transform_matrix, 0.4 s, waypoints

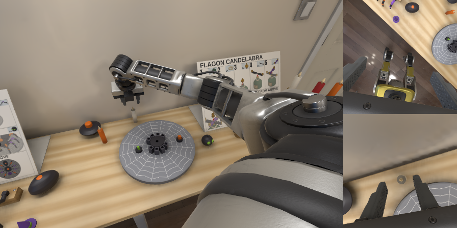R 590 -358 908, 34 -23 -91, -56 -83 0, 45. L 399 64 1299, 0 0 -100, 0 -100 0, 110. Base. Head -48 41. Camera 97 -62 1319, 50 -56 -66, -74 -67 0
right matrix: 0.756 -0.562 0.336 0.590 -0.512 -0.827 -0.233 -0.358 0.409 0.004 -0.913 0.908; gripper: 0.045
left matrix: 1.000 0.002 0.001 0.399 0.002 -1.000 0.000 0.064 0.001 0.000 -1.000 1.299; gripper: 0.110
base: 0.000 0.000 0.000
head: -0.838 0.719

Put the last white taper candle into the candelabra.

right matrix: 0.757 -0.558 0.340 0.595 -0.510 -0.830 -0.228 -0.362 0.409 -0.001 -0.913 0.858
